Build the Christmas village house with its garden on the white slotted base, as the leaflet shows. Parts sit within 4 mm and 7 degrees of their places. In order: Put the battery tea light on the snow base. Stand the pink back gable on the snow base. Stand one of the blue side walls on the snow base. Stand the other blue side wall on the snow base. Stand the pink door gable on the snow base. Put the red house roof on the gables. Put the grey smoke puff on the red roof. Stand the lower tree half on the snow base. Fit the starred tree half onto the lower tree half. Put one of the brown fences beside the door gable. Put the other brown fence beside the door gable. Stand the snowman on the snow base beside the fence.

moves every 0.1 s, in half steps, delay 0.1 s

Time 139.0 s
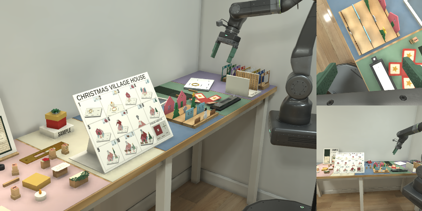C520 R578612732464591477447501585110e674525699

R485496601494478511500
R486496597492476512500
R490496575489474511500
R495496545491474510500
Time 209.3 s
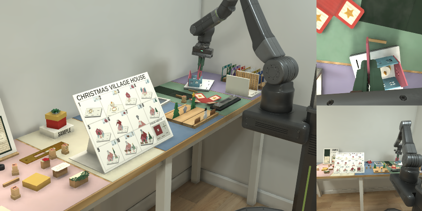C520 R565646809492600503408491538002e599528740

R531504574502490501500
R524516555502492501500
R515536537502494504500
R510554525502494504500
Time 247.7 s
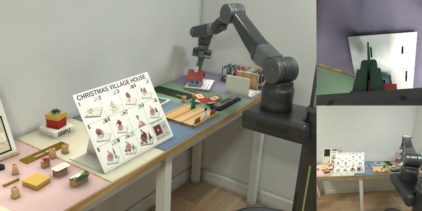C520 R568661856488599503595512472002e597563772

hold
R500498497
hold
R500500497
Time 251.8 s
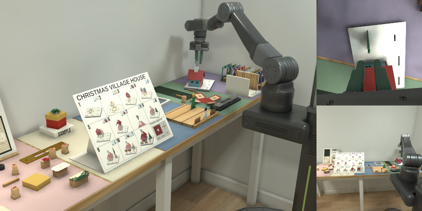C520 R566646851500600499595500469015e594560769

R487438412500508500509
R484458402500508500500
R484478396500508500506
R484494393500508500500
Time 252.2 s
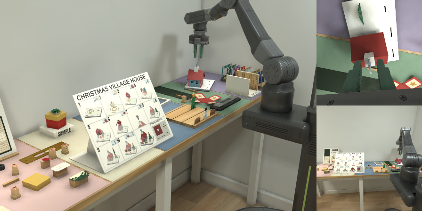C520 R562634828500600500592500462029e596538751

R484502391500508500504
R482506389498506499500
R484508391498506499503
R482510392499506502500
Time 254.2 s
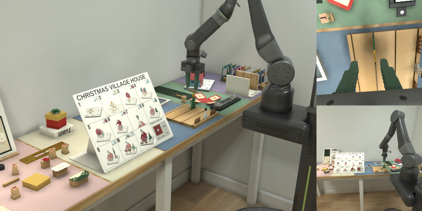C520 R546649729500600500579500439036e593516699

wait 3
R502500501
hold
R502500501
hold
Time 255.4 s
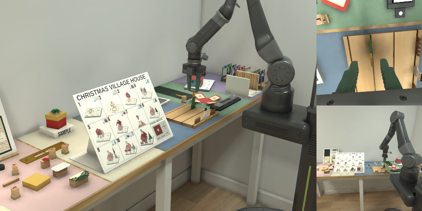C520 R548654727500600500580500440034e590518700

R504522498
R503512500
R503504500
hold
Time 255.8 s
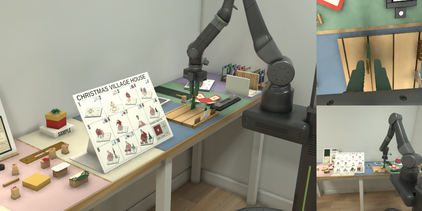C520 R549658727500600500580500439015e587520700

R500498500500500500485
hold
R503500500
hold
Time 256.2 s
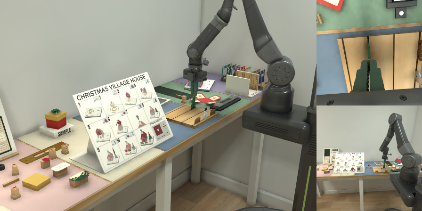C520 R549658727500600500580500439002e587520700

hold
R503480500
R502458501500498500500
R503438505500484500500
R505430515500470500500
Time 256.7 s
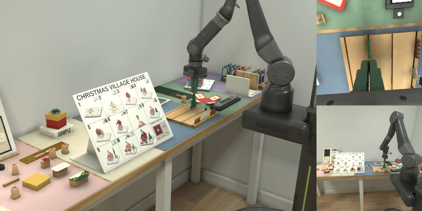C520 R549652727500600500581500441002e591517700

R507436532500464500500
R508446546500464500500
R509454560500464500500
R511460570500464500500
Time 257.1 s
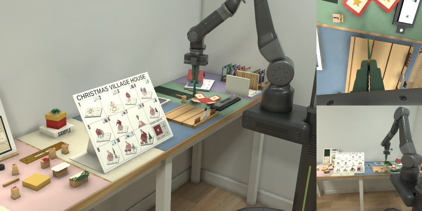C520 R550638737500600500595500468002e603512701

R513464583501464498500
R515466592501464498500
R516468598500464500500
R516468601502466501500
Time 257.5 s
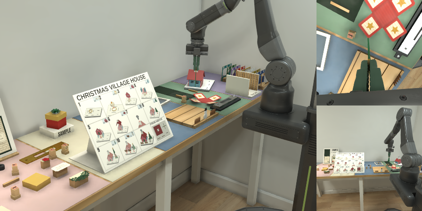C520 R553630757500600499600500495002e605513708

R516470601502466501500
R516472601501468498500
R516474601501470498500
R516474601500470500500
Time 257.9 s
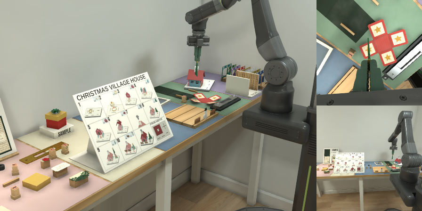C520 R556624777500600500599500517002e604515715

R514474602502468501500
R516476604503468500500
R517478602501470498500
R516478601500470500500
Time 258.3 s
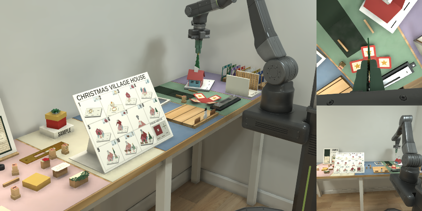C520 R560619803500600499591500542002e602522731

R516480601502468501500
R516482601502468501500
R516490601502466501500
R514502600501464498500
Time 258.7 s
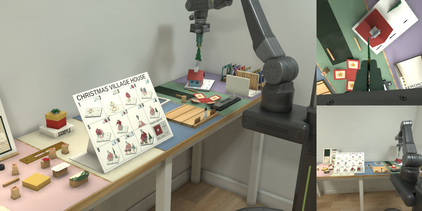C520 R563615826499600499577501564002e600531745

R514518594501464498500
R512532587502464501500
R511542576502464501500
R510548562502464501500
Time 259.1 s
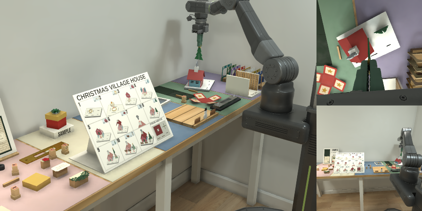C520 R565620844500600499559501581002e598543757

R508552546503464500500
R505550534503464500500
R501542520500470500500
R501534508500478500500
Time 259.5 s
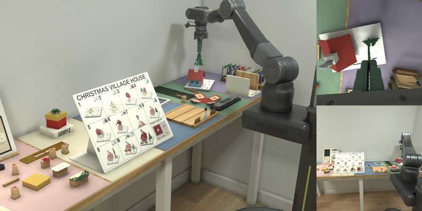C520 R567633855500600500533500594002e596558768

R502518501
hold
R501496496
R501498496500498500500
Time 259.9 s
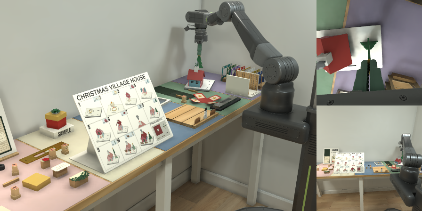C520 R567636856500600500529500596002e596559769

hold
R500498497
R500498497500502500509
R498502496
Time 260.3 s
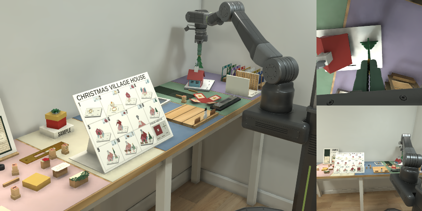C520 R567636855500600500528500596002e596559769

R498508496501502498500
R500516497
R501520496
R501528496
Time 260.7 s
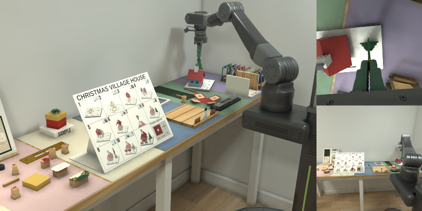C520 R567639855501600500529500596003e595560769

R500536497
R500540497
R500538497
R501534496
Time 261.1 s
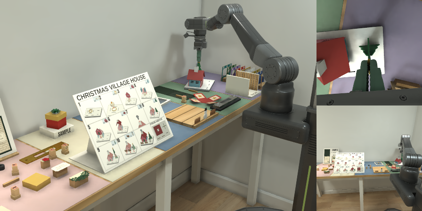C520 R567648855501600500529500596003e594563771

R501534496
R501530496
R500524497
R500516497
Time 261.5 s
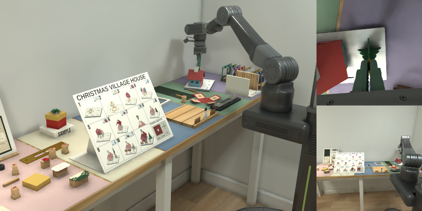C520 R567655855501600500529500596003e594565772

R501510498
hold
R500504497
hold
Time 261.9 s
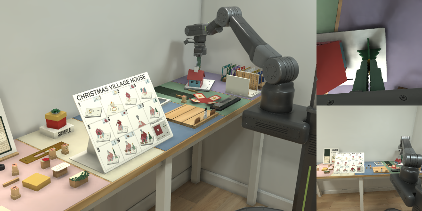C520 R567656855501600500529500596003e593566772

hold
R500504497500500500513
hold
hold
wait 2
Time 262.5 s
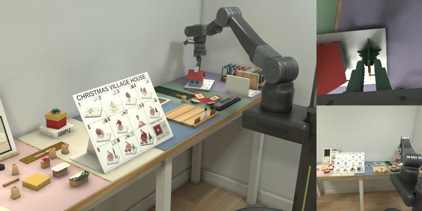C520 R567657855501600500529500596016e593566772

hold
hold
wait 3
R500496494
hold
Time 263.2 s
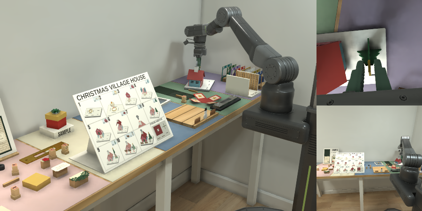C520 R567657855501600500529500596016e593566772

hold
hold
R500480497
R500458497500502500500
R499440492500512500500
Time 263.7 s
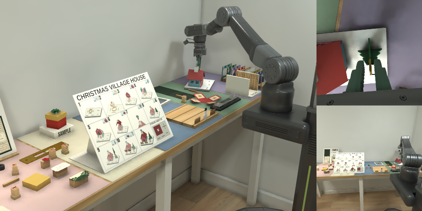C520 R566655855501600500529500596016e593565772

R502436483500524500500
R501440469500532500500
R501448453500536500503
R501456435500536500500
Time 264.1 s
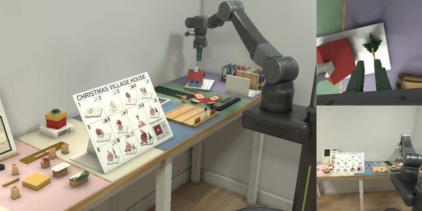C520 R567641850500600500547500588016e596553765

R501464422500536500506
R502476409500536500500
R501490401500536500505
R501500395500534500500
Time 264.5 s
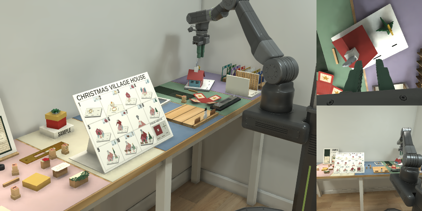C520 R567635833500600500570500572027e598537751

R501508392500532500504
R502512391498530499500
R502514393497528500503
R502516393499528502500
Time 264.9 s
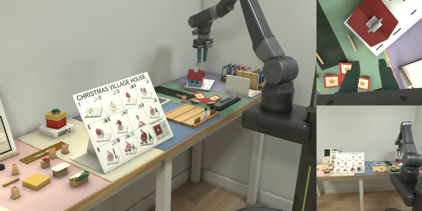C520 R567637812501600500584499555031e600528741

R502518393500528500503
R502518393500526500500
R501520395500526500500
R502520396500528500500
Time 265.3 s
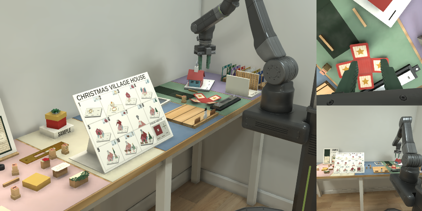C520 R567641786500600500594500534037e602519725

R504520395499528502500
R504520395499526502500
R504520395498526499500
R501520395498528499500
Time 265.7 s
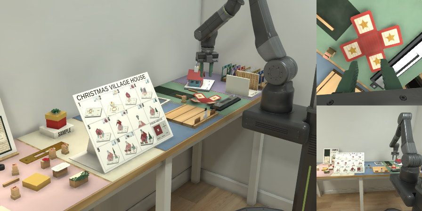C520 R568646763500600500599500514037e602515715

R501522395499530502500
R502522396499530502500
R504524398500532500500
R503526399500534500500
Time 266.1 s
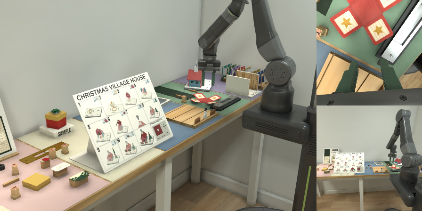C520 R568651743500600500600500494037e602514707

R503526402499534502500
R502528412499536502500
R502528425499536502500
R501526440497536500500
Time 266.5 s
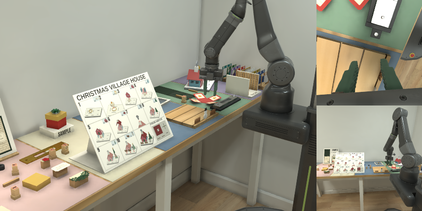C520 R568658720500600501593500465037e596514695

R501526453498536499500
R502524470500532500500
R500520484499526502500
R501512496499514502500
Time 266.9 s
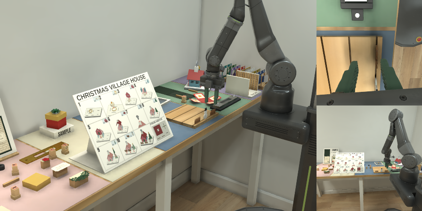C520 R568663711500600500582500442037e590517692

hold
hold
hold
hold
R502500501
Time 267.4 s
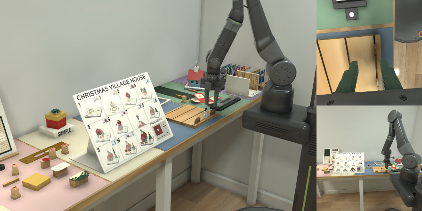C520 R568664710500600500579500439037e590517692

R503500503
hold
R502500501
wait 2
R509516492
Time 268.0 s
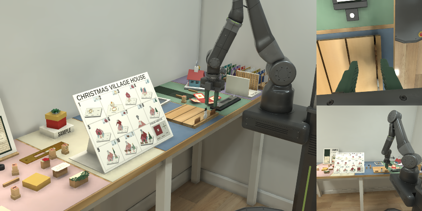C520 R568664711500600500579500439037e590518692

R517532486500500500486
R515534489
R507530495500500500479
R504522498
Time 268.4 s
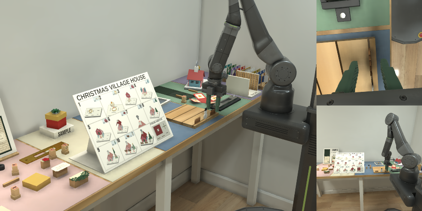C520 R571671709500600500579500439020e581522692

R503514500
hold
hold
R500498500500500500484
